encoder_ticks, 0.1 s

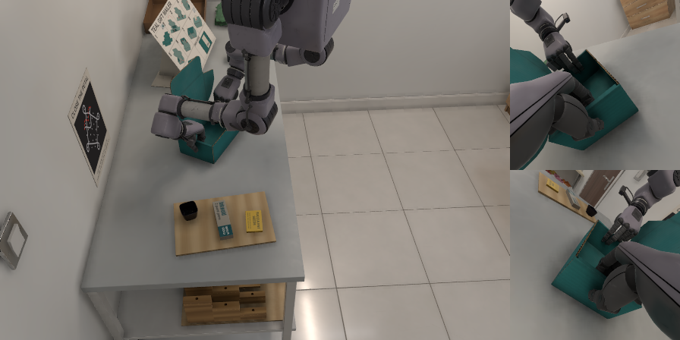R joints -7 1 88 48 -79 -97, 324 -137 53, 7 16 -98, 4 99 16, 4, tips 11 38 122, 21 56 123, 5 57 121, -12 43 55, -28 40 51. L joints -2 -10 82 32 -85 -99, 334 72 54, 1 -10 -100, 9 99 -9, 3, tips 15 -37 124, 21 -55 125, 5 -54 125, -12 -43 56, -28 -40 51. Torso joints 775. Base. Camera -337 1004 1110, 30 -62 -72, -91 -42 -2
1968,2058,3051,2597,1144,944,4,11,38,122,21,56,123,5,57,121,-12,43,55,-28,40,51,2031,1929,2986,2411,1080,919,3,15,-37,124,21,-55,125,5,-54,125,-12,-43,56,-28,-40,51,775,0,0,2048

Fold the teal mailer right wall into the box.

1987,2057,3012,2594,1135,961,0,13,47,118,21,53,122,5,55,120,-12,43,56,-28,40,51,2027,1926,2997,2411,1071,922,0,16,-48,120,21,-49,123,5,-49,122,-12,-43,56,-28,-40,51,773,0,0,2048
